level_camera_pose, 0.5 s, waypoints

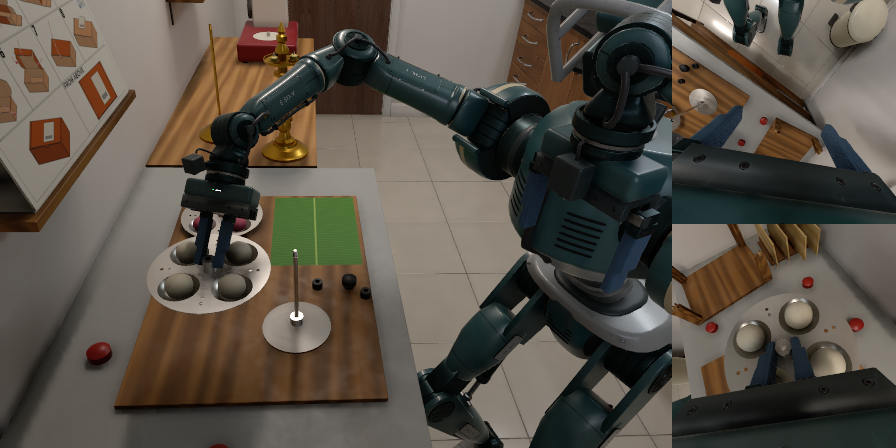R -184 521 628, -15 74 -65, -97 0 23, 20. L 263 339 444, 0 100 0, 44 0 -90, 110. Base. Camera 729, 2 58 81, 100 -3 0
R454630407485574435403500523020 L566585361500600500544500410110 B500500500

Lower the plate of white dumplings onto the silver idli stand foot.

R477623415485574435403501524000
